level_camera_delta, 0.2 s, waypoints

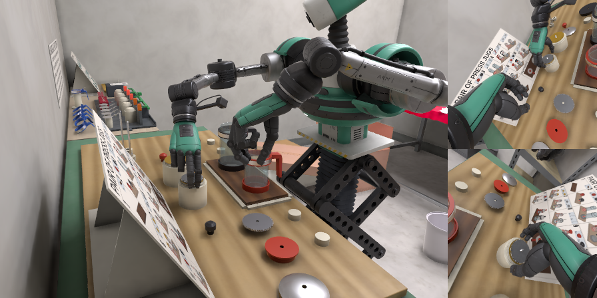R -75 368 760, 0 100 4, 15 4 -99, 69, tips 15 5 124, 23 89 125, 6 89 125, -10 40 66, -21 39 60. L 61 241 581, 0 100 0, 96 0 -29, 12, tips 15 -33 124, 24 -60 125, 6 -61 125, -10 -41 66, -22 -39 59. Base. Camera 466, 0 36 93, 100 -1 0

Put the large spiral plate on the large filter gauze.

R499483502500500500501t500500500i500500500m499500501r500501499l500500500 L503517507500501500511t500508500i500493500m500493500r500500499l500500500 B500500499
